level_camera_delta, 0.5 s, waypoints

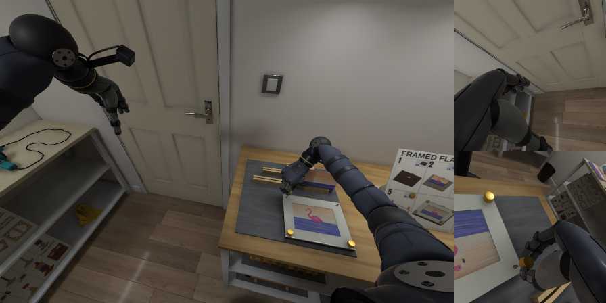R 267 606 431, 0 100 0, -88 0 -48, 13, tips 14 32 124, 23 60 125, 6 61 125, -10 43 56, -22 42 51. L -295 245 412, 0 100 0, 29 0 -96, 96, tips 15 12 123, 21 -106 124, 4 -106 125, -13 -107 122, -28 -104 102. Base. Camera 686, 0 66 75, 100 0 0

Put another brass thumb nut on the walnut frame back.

R500524500500500500487t501517494i499493498m499491496r500500500l500500500 L500500500 B500500500
